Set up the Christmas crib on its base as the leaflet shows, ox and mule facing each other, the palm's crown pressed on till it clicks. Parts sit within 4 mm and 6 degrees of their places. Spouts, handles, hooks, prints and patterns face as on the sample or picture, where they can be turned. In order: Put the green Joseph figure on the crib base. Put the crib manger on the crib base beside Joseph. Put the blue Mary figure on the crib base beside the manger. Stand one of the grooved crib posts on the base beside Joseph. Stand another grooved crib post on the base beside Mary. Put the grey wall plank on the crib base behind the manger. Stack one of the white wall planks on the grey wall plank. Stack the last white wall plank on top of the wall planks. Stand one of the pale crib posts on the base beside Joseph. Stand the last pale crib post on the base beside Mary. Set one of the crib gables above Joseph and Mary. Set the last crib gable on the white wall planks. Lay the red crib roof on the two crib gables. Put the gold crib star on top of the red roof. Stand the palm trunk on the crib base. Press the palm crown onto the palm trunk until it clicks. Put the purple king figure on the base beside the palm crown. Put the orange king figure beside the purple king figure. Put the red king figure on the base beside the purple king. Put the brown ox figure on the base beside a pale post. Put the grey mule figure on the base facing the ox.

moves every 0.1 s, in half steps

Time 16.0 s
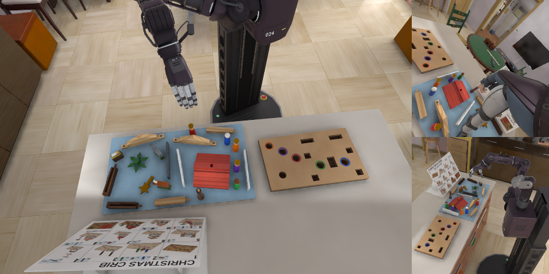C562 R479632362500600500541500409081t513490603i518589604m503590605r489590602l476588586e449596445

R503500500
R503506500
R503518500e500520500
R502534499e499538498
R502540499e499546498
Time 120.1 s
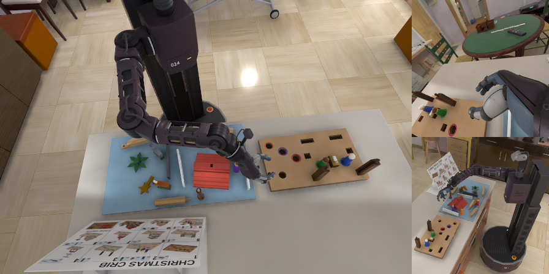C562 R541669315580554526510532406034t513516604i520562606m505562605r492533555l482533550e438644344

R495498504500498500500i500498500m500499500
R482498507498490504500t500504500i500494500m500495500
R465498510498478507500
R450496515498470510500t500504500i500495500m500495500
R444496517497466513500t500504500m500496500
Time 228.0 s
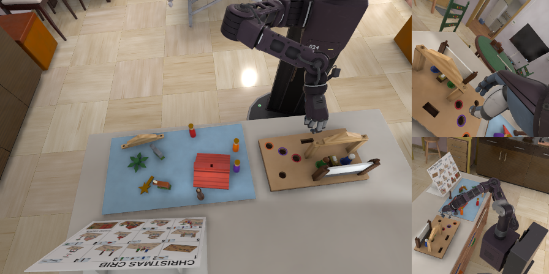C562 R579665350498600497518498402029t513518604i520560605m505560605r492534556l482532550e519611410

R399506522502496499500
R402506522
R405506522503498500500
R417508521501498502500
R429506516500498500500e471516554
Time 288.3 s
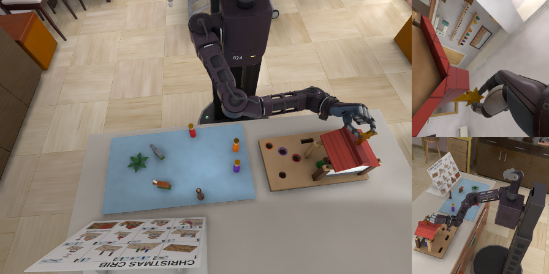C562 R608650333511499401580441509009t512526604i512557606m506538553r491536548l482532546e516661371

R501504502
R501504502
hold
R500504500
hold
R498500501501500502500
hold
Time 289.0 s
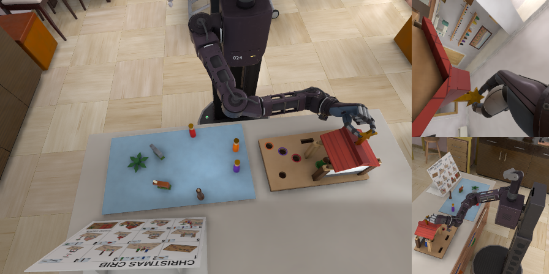C562 R608650333511499401580441509009t512526604i512557606m506538553r491536548l482532546e516662371

hold
R500498503
R498498504
R498498504
R502496506
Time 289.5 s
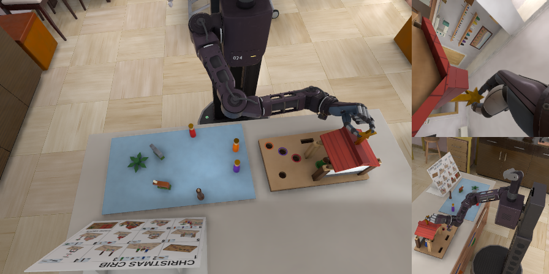C562 R607650333511499401581442509009t512526604i512557606m506538553r491536548l482532546e516662371

hold
R503500503
hold
R501504502
R500504503
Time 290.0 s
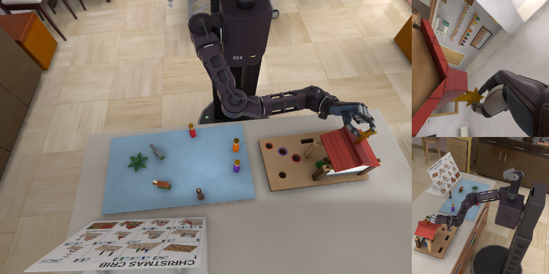C562 R608650334511499401581442509009t512526604i512557606m506538553r491536548l482532546e516662371

R500504503
R500504500
hold
R501504502
hold
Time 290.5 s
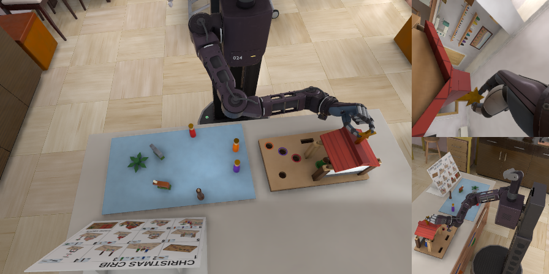C562 R608651334511499401581442509009t512526604i512557606m506538553r491536548l482532546e516662371

R501504502
hold
R500504500
R500504500
R500504500
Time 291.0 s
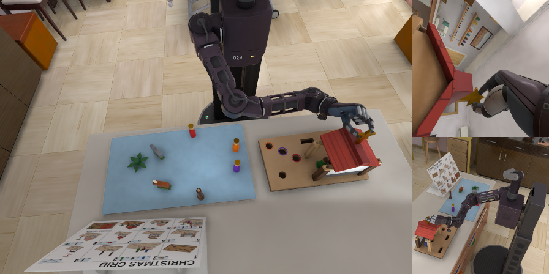C562 R608652334511499401581442509009t512526604i512557606m506538553r491536548l482532546e516663372

R501504502
R501504502
R500504500
R500506500
hold
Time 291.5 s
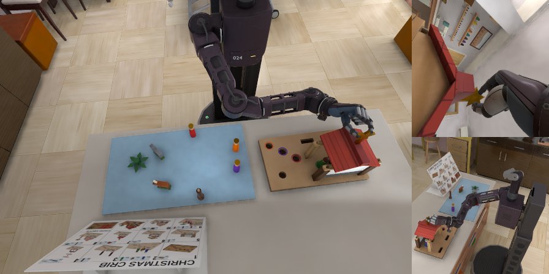C562 R608653334511499401581442509009t512526604i512557606m506538553r491536548l482532546e516663372

R500504500
R500504500
hold
R500504500
R500504500
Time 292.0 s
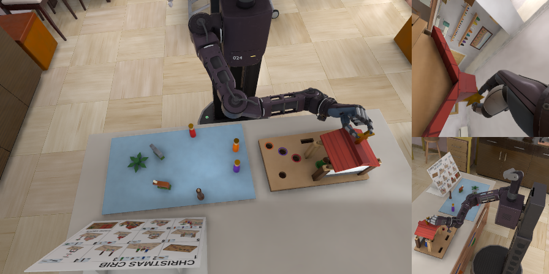C562 R608653334511499401581442509009t512526604i512557606m506538553r491536548l482532546e516664372

R500506500
R500506500499500498500
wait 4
R501500502
hold
hold
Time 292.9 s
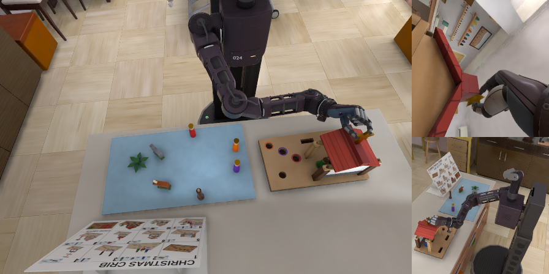C562 R608654334511498401580441510009t511526604i512557606m506538553r491536548l482532546e516664372

R500500500
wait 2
R499504498
R500508497
R500512497
R500514497
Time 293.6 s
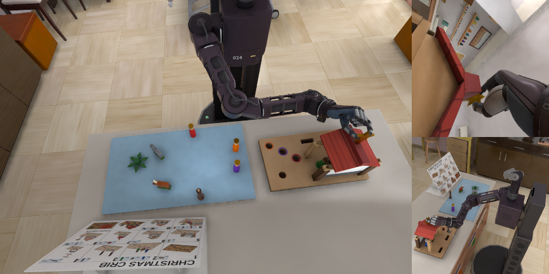C562 R608655334511498401580441510008t511528603i512559606m506538553r491536548l482532546e516665372

R502500499
R503498500t502503499
Ri502487497
Rt502505499
Ri502489498
Rt502506499
Rt501505499i501493499
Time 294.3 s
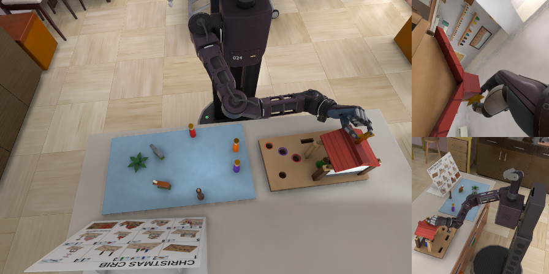C562 R608654334511498401580441510008t511527604i512558606m506538553r491536548l482532546e516664372

R498502501t500501500i500498500
Rt500498500i500501500
Rt500496500i500503499
Rt500494500i500504499
Rt501492500i501504499m500499504r500498502l500500502
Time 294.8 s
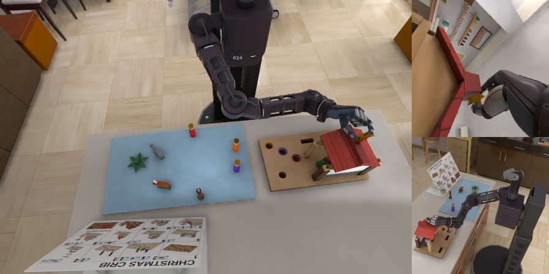C562 R608655334511498401580441510015t511523604i512562606m506538554r491536548l482532546e516665372

Rt501494501m500499506r500499502l500500503
Rt501496501i501500500m500499506r500498505l500500502
Rt501498501m500500505r500499504
R501498504t501499500i500498500r500500503l501501501
R502498509r500501503
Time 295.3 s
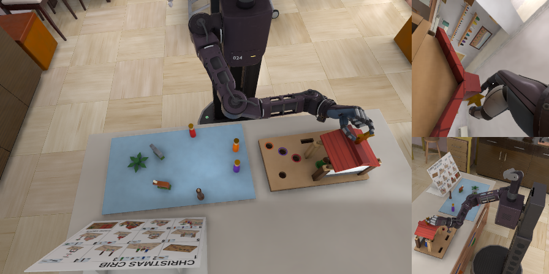C562 R608654334511498401580441510020t512517605i513563605m506537561r492534553l482532548e516665372

R500498516r500500502
R498496522l500500501
R497494525m499500501l500500501
R497488525r500500501
R499468518
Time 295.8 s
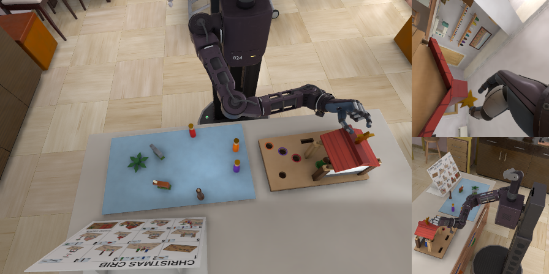C562 R607653339511499401580441510020t513517604i513562605m505537562r492534555l482532550e516666373

R501444507e501470489
R501424502e504456486
R501416502e504452486
R500426503e504456489
R500446503e502458490
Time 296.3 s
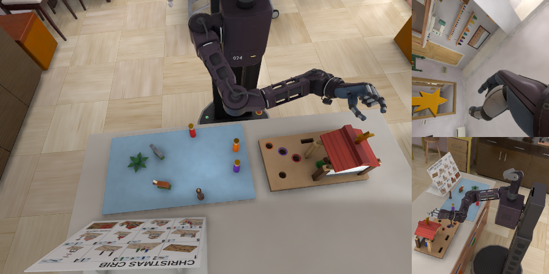C562 R607634340511499401580441510020t513517604i513562605m505537562r492534555l482532550e517656370

R500470503e499468493
Re500488497
R500498500
R500500500
Rt500499500
Rt500496501i500505501m500500505
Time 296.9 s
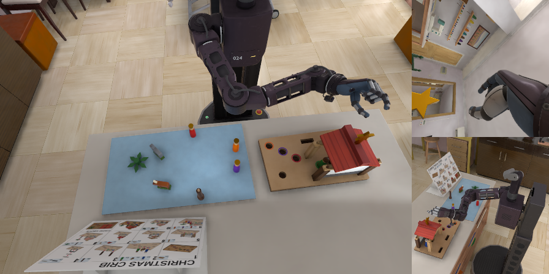C562 R607632340511498401580441510020t513517604i513562605m505537562r492534555l482532550e517652369

Rt500488501i501514501m500503519
Rt500479500i503519500m499522536
Rt500477498i506520498m499543537
Ri505514498m500548523
Ri504508498m502532506
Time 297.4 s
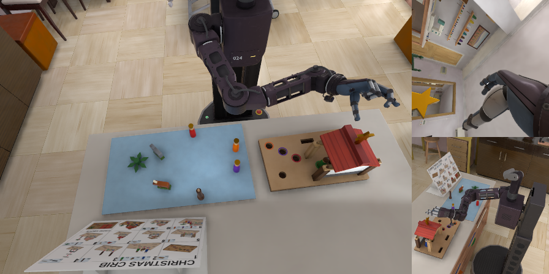C562 R607632340511498401580441510075t512493604i518586605m504573605r492534555l482532550e517652369

Rm502517500
hold
hold
hold
R475506494507498505500t500511501i501495500m500493500
